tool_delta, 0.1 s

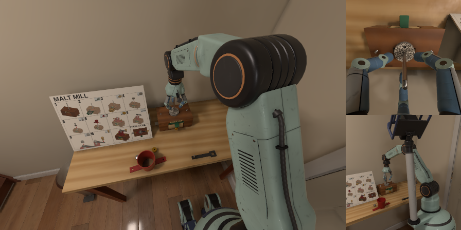R 10 502 487, 0 100 0, -95 0 31, 47, tips 0 -31 147, 27 16 147, -28 16 147. Base. Camera 1457, 0 77 63, 100 0 0

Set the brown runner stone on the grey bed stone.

R494489442500500501485t500508498i490494497m510494497
